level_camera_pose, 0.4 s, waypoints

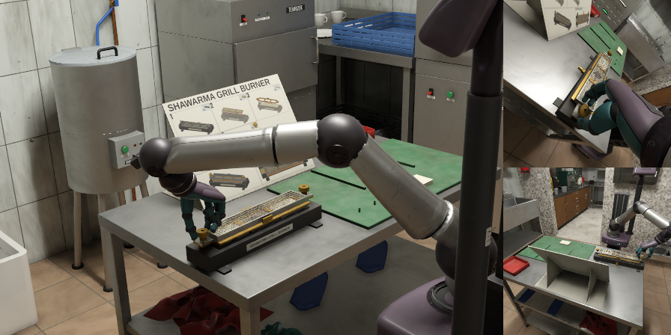R -137 661 1354, 0 100 0, 66 0 75, 34, tips 15 22 125, 24 71 125, 6 71 125, -10 40 67, -22 39 60. Base. Camera 751, -2 36 93, 100 5 0
R466665588500600500566500575034t500500500i500500500m500500500r500500500l500500500 B500500500

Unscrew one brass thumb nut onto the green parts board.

R466665589500600500566500575024t500506500i499497500m501496500
